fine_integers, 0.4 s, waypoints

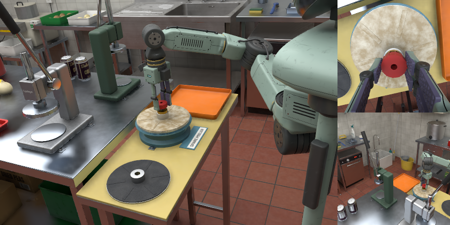R 712 77 130, 0 0 -100, 11 -99 0, 40. Camera -130 746 670, 68 -56 -48, -68 -73 -10
71150,7705,13003,31363,1720,8,3951

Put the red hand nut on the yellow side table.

68711,8838,15691,31360,1694,5,2934
